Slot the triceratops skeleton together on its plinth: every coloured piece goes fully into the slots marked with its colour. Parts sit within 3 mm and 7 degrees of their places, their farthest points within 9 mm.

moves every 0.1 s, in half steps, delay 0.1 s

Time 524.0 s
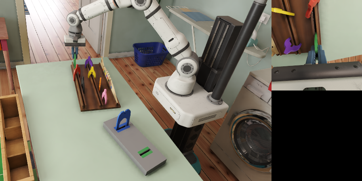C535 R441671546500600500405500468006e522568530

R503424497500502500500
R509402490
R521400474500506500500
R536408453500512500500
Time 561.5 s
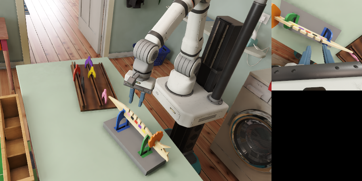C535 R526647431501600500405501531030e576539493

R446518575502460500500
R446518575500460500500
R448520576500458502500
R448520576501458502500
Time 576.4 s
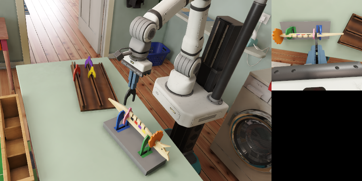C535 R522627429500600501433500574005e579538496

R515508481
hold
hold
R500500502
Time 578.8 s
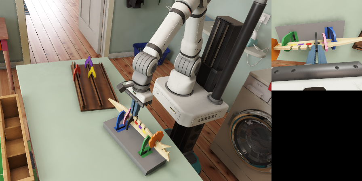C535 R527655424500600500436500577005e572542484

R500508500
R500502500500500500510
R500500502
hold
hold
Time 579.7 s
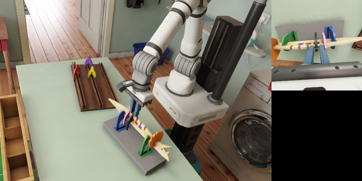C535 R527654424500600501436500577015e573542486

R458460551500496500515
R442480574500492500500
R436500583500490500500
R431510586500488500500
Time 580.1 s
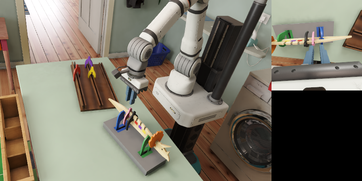C535 R519646433500600500434500575016e574540492

R431512586502488500500
R431514586502486500500
R431514586502486500500
R431514586500486500500
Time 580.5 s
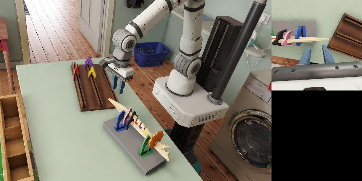C535 R505648451501600500427500569030e569540497

R431514586500488502500
R431514586501488502500
R431514586502486500500
R431514586502486500500
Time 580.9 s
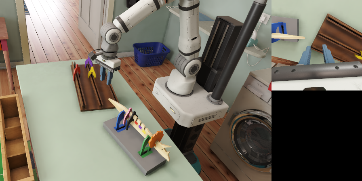C535 R491651469500600500421501562030e563541501

R431514586502486500500
R431512586502488500500
R431512586500488500500
R431514586500488502500
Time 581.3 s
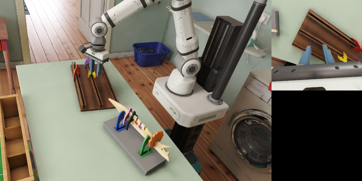C535 R477654487501600500416501554030e553544505

R432514584501486502500
R432512584502486500500
R432514584500488500500
R434516583500490500500
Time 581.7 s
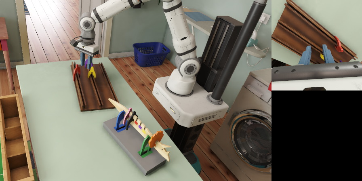C535 R463657505501600500411501545030e542550511

R440520574501492502500
R458524553502494500500
R476526531
R488516514
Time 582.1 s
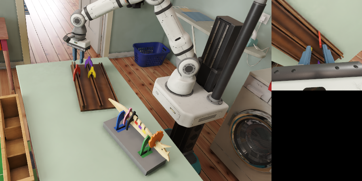C535 R451661520501600500408501539030e532557517

hold
hold
hold
hold
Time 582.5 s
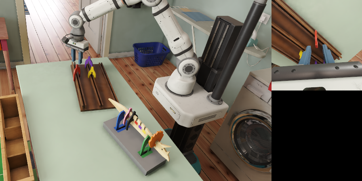C535 R449663522501600500408501539030e530558518

hold
R502514500
R501526502
R501534502
R500528500
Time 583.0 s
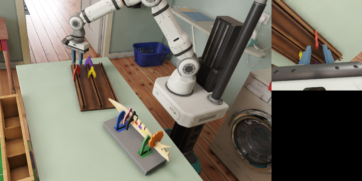C535 R450666522501600500408501539030e529559518

R500518500
R500506500
hold
R502498500500500502470
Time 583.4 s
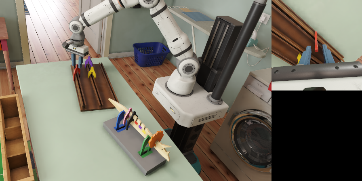C535 R449670522501600500408501539030e527560518

hold
hold
hold
hold
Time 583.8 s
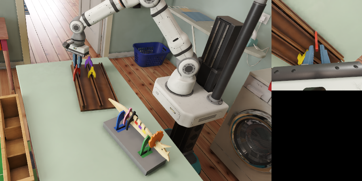C535 R450670522500600500408500539011e528560518

hold
R500494500
R500470500
R503442495
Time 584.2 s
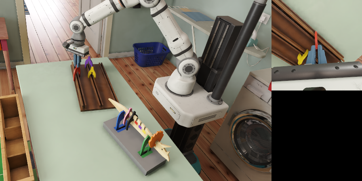C535 R450669522500600500408500539005e528560518

R521426474
R542428449500504498500
R559442428500508498500
R566458417500510500500
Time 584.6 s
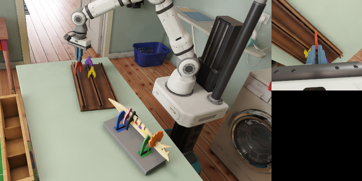C535 R454656517500600500408500540005e536554516

R569468412500512500500
R572472411498514500500
R572474411499514498500
R572472411499514498500
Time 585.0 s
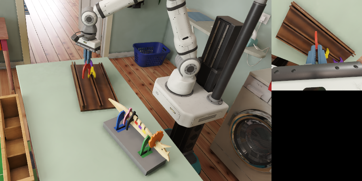C535 R468648499500600501412500548005e550546509

R570472408500512500500
R572472411500512500500
R572472411498514500500
R572472411499514498500
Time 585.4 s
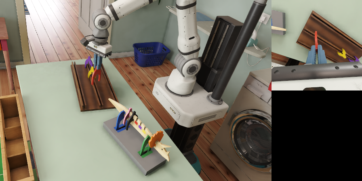C535 R483643480500600501417499556005e562541505

R572472411499514498500
R572472411498512500500
R572472411498512500500
R572472409500514498500
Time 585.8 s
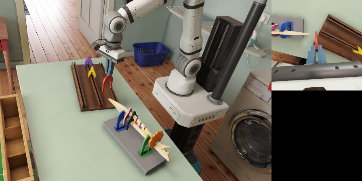C535 R498637461500600500423500564005e571538502

R570472408500514498500
R570472410498512500500
R570472410498512500500
R570472410498514500500
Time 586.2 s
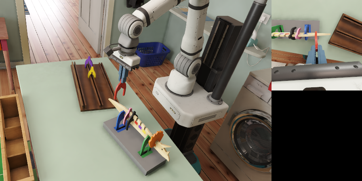C535 R512631443500600501429500571005e577538500

R568476410499512498500
R564482417500508498500
R549496436500506500500
R531510458
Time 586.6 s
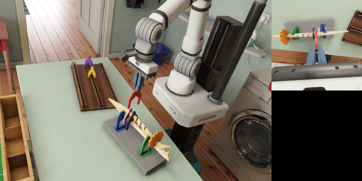C535 R527626425500600501436500576005e579538495

R515510481
hold
hold
hold
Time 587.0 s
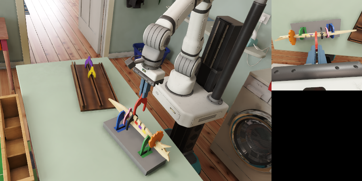C535 R531627419500600501437500577005e579539492

R500516500
R500536500
R500558500
R500570500
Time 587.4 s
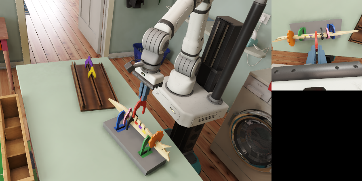C535 R531632419500600501437500577005e579539491

R500568500
R500560500
R500546500
R500534500
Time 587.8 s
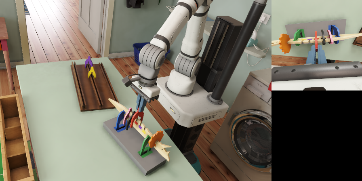C535 R531646419500600501437500577005e576541487

R500524500
R500522500
R500524500500500498500
R500522500
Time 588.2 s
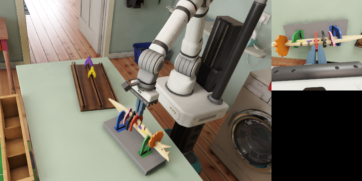C535 R531650419500600501437500577005e574542485

R500522500
R502524500
R502536500
R504546501
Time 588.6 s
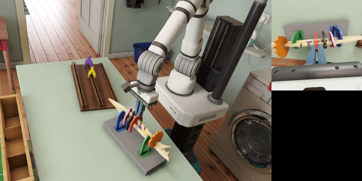C535 R531651419500600500437500577005e574542484

R502548500
hold
hold
hold
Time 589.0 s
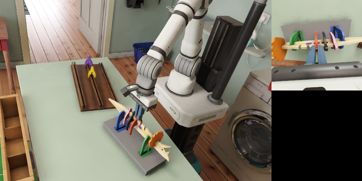C535 R531655419501600500437500577005e573543482

R500508500
R500502500500500500510
R500500500
hold
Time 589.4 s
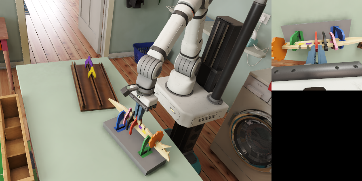C535 R531655419501600500437500577010e573543483

hold
R500496500
R500478500
R497458505
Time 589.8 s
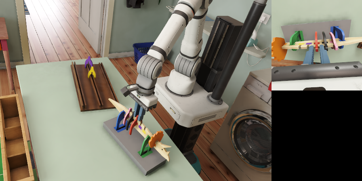C535 R531655419501600500437500577015e573543483

R484450533500504500500
R468458564500508500515
R454478587500514500500
R449496597500518500500
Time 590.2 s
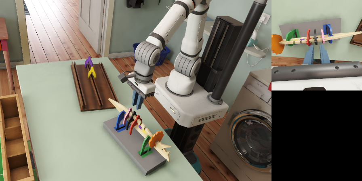C535 R527645428501600500440501580020e575540490

R449508599502522500500
R448510600502524500500
R446512600502524500500
R446510600500524500500
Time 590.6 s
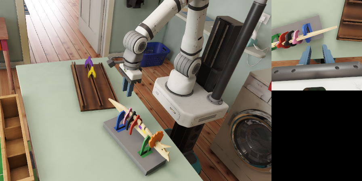C535 R516647448501600500453501588030e576538498

R446510600500526500500
R446510600502526500500
R446512602502526500500
R446512602502524500500
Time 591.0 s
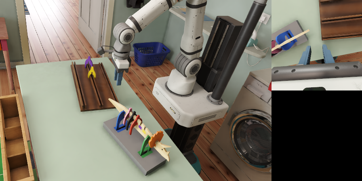C535 R505649469501600499470501595030e574538504

R446510602501524502500
R446510600501524502500
R446510600502526500500
R446510600502526500500
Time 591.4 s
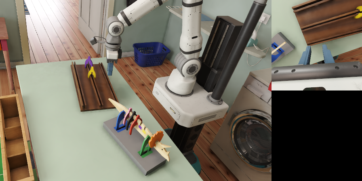C535 R494651490501600499488501599030e569538508

R446510600502524500500
R446510600502524500500
R444512601502526500500
R446512602502526500500
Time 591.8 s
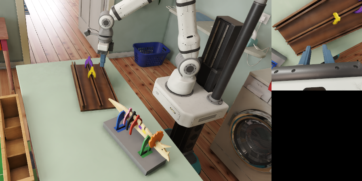C535 R483653511501600499506501600030e561541513

R446510600500524500500
R446510600500524500500
R446514600502524500500
R449518599502524500500
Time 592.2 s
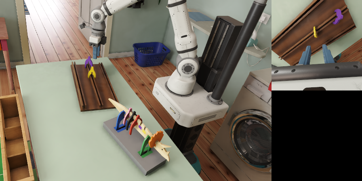C535 R472655532501600499523501597030e550545520

R450526593502520500500
R454532583502516500500
R469536558
R484534533500504502500
